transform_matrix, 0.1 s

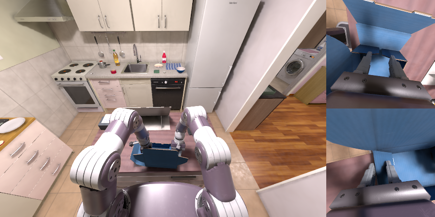R 350 -95 956, -51 14 -85, 7 99 12, 33. L 392 118 962, 1 0 -100, 100 -7 1, 50. Base. Camera 22 -3 1753, 73 0 -69, -1 -100 0
right matrix: -0.858 0.073 -0.509 0.350 0.002 0.990 0.138 -0.095 0.514 0.118 -0.850 0.956; gripper: 0.033
left matrix: 0.067 0.998 0.007 0.392 0.998 -0.067 -0.003 0.118 -0.002 0.008 -1.000 0.962; gripper: 0.050
base: 0.000 0.000 0.000

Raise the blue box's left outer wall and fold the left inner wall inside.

right matrix: -0.848 0.074 -0.525 0.352 0.065 0.997 0.035 -0.097 0.526 -0.005 -0.851 0.939; gripper: 0.028
left matrix: 0.067 0.998 0.001 0.392 0.998 -0.067 -0.005 0.119 -0.005 0.002 -1.000 0.957
